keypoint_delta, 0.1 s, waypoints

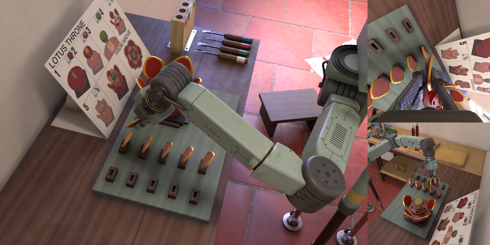R -75 795 676, -32 89 33, -60 -46 65, 7. Base. Camera 971, 4 76 64, 100 -5 0

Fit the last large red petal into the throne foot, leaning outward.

R531509578545498524571506524 B500500500
